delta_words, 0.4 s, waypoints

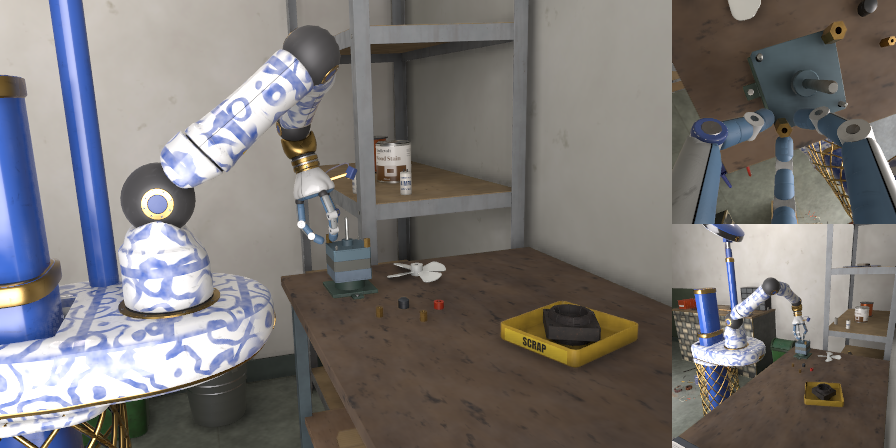R -32 302 1272, 26 95 -16, -53 0 -85, 22, tips 0 -19 147, 17 10 147, -16 10 147. Base. Camera 420, -1 21 98, 100 5 0

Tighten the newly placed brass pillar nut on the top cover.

R up 1 cw 2 tipright 1 close 12t500506500i494496500m506496500
